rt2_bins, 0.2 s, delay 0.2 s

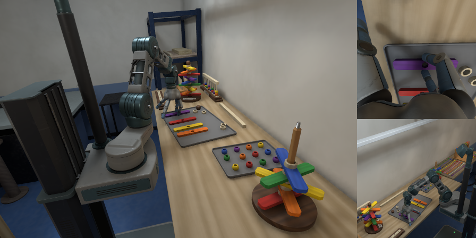R 326 490 28, 0 0 -100, 78 -63 0, 140, tips 0 -126 136, 32 0 163, 0 32 163, -126 0 136. Base. Camera 177 -643 498, 14 90 -42, 98 -19 -8

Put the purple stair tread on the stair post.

0 128 128 134 128 128 128 57 128 128 128 128 128 128 128 128 128 128 128 128 128 128 128
